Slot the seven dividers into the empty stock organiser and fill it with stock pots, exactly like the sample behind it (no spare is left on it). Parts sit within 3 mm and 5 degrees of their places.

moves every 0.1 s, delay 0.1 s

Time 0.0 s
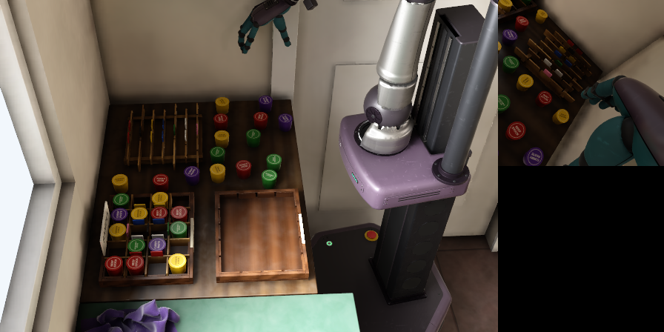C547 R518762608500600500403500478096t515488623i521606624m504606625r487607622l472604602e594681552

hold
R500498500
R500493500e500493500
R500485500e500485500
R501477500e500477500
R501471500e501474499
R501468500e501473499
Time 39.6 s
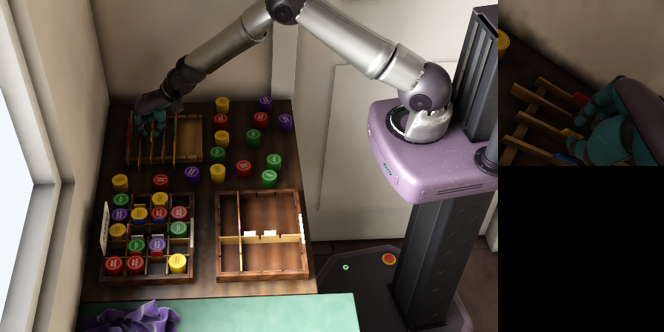C547 R440810574496600500400496502006t515532624i515562625m506543574r490540566l479540560e528697556

R501507500
hold
hold
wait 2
Rt500504500i501495500
hold
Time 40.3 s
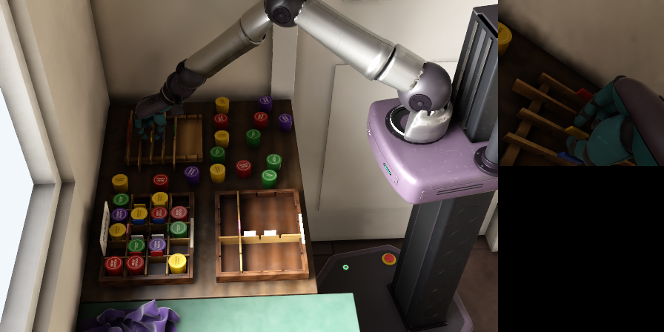C547 R440812574496600500400496502006t515532624i515562625m506543574r490540566l479540560e528698557

Rt500504500i501495500
Rt500504500i500495500
Rt500504500i500495500
Rt500504500i501495500
Rt500501500
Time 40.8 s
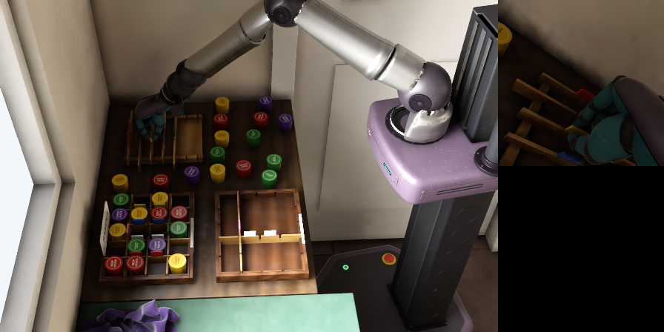C547 R440812574496600500400496502000t515538624i516554626m506543574r490540566l479540560e528698557

Rt501508497i502490496m500500499r500500499l500500499
Rt502517493i503482492m500500497r500500497l500500497
Rt503524489i504477488
R502498500m500500497r500500497
R502496500t503523490m500500497r500500497l501500498
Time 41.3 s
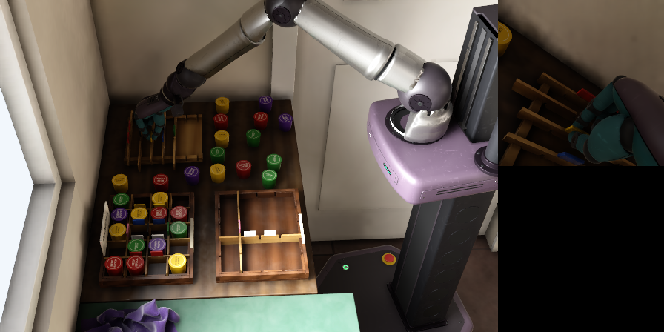C547 R440812574496600500400496502000t515539624i517552625m506543572r490540563l479540557e528698557

R501490500m500500497l501501498
R501484500m500500497r500500497l501501498
R501474499m500500497r500500497l500500498
R502463499
R505461496500503500500m500500497r500501498l500500498
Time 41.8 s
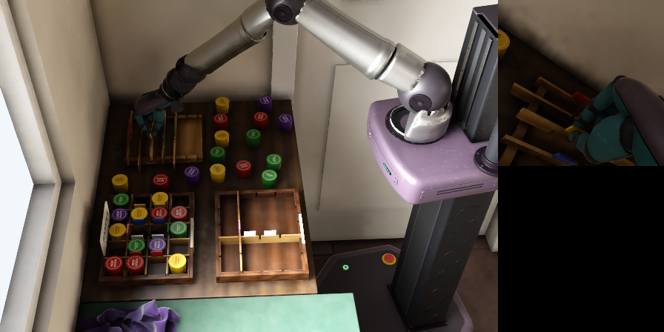C547 R440806574496600500400496502000t515539624i517552625m507543567r490540559l479540554e530693553

R511467491500507500500
R519479483500512500500
R527489475500518500500m500501498r499501499l500501499
R533495471501522500500
R536498467501524500500
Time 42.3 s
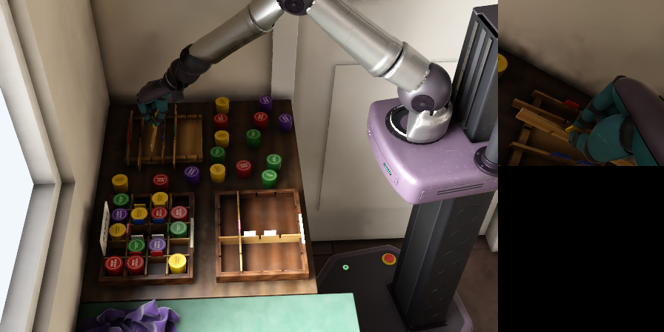C547 R448796566496600500402496520000t515539624i517552625m507544563r490541557l478541552e535681544

R538499467501525500500m500501499r500501499l500501499e511480454
R538500467501525500500e510485446
R539500468501525500500e510488445
R539501467501525500500
R539501467501525500500
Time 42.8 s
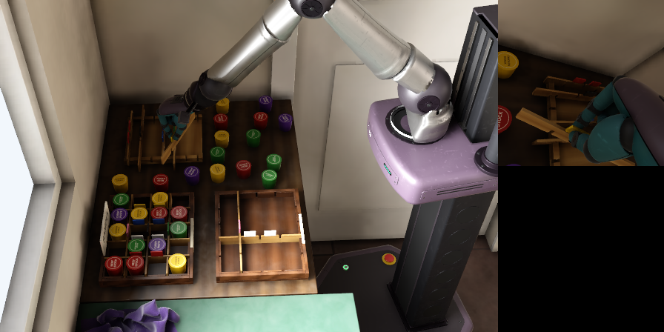C547 R462795552495600503416495554000t515539624i517552625m507545563r490542556l478542551e540674524

R539501467501525499500
R538501468501525499500
R538501467501525499500
R538500467501525499500
R538500466501525499500
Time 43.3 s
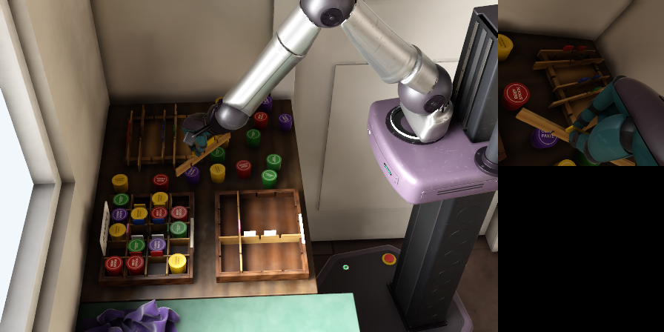C547 R478796539497600506441494580000t515539624i517552625m507545563r490542556l478542551e545670514

R537500467501525499500
R537500467500525499500e506501481
R536500467500525499500
R536500466500525499500
R536500466500525499500
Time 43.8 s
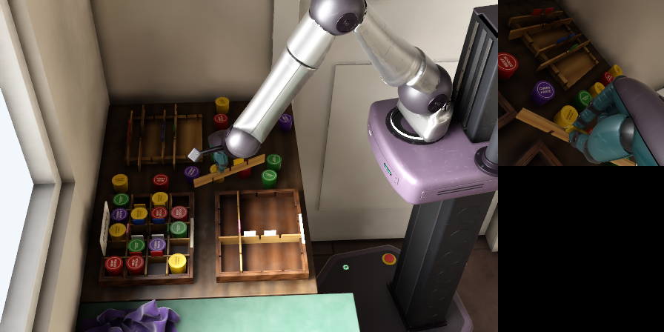C547 R492795526499600507470493595000t515539624i517552625m507545563r490542556l478542551e548670507

R535500467500525499500
R531504472500522499500
R524509479500517499500
R516514486500511499500
R508516493t504522490r500501499
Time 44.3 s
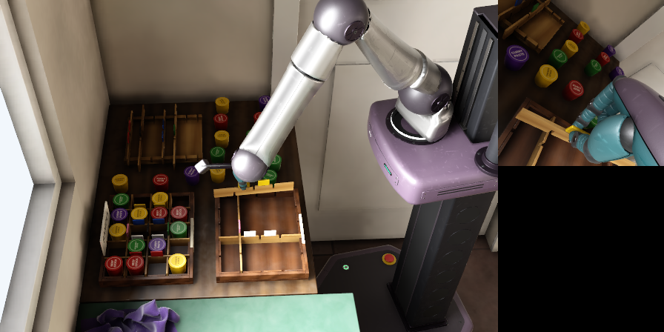C547 R505797514502600507500493600000t515539624i517552625m507545563r490542556l478542551e547672502

R504513498
R501508500
hold
hold
hold
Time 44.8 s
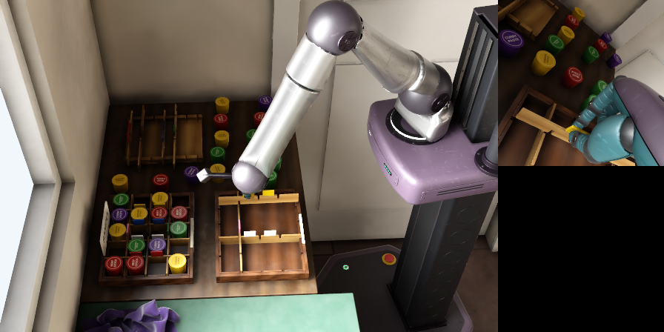C547 R506801513503600507504492600000t515539623i517552625m507545563r490543555l478542551e545675500

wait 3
R501500502
hold
hold
R501501504500500502500
R501504505500500504500
R501505505500500504500
R501507503
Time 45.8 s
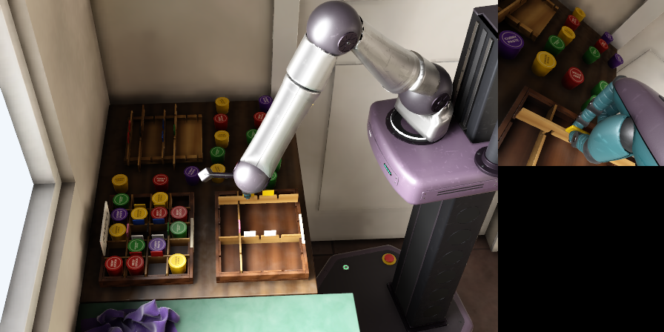C547 R506803514500600508504492600000t515539623i517552625m507545563r490543555l478542551e545675500

R501508502
R501510501
R500509501t505522490
R500507501
R501505501
